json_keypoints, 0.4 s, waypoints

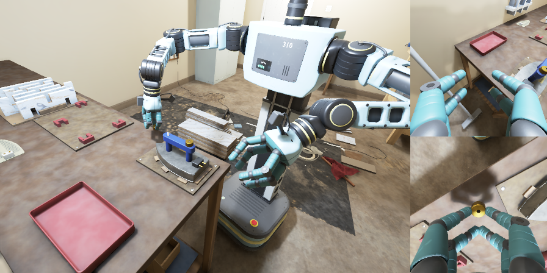R 518 -263 58, 11 -3 -99, 30 95 0, 19, tips 19 -18 130, 19 18 130, -19 6 127, -19 -5 127. L 560 205 179, 72 -40 -57, -49 -87 0, 44, tips 19 30 131, 19 -30 131, -19 -30 131, -19 30 131. Base. Camera 862 370 491, -60 -57 -57, -71 70 5
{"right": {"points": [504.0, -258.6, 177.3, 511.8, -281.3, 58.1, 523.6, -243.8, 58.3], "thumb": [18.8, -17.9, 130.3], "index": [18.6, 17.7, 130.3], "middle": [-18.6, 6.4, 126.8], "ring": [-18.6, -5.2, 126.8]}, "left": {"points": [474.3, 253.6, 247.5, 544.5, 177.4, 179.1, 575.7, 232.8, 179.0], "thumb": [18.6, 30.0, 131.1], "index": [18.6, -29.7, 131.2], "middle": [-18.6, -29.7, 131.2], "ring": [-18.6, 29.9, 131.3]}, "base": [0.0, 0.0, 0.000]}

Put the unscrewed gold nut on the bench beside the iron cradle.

{"right": {"points": [501.8, -264.0, 132.0, 507.5, -281.7, 12.8, 520.3, -260.4, 12.9], "thumb": [18.8, -5.2, 125.4], "index": [20.6, -3.3, 121.3], "middle": [-18.6, -1.6, 123.0], "ring": [-18.6, 3.5, 122.8]}, "left": {"points": [474.8, 253.6, 247.7, 544.6, 177.0, 179.2, 576.2, 233.0, 178.9], "thumb": [18.6, 29.9, 130.8], "index": [18.6, -29.6, 131.3], "middle": [-18.6, -29.6, 131.3], "ring": [-18.6, 30.6, 130.5]}, "base": [-0.1, 0.0, 0.000]}
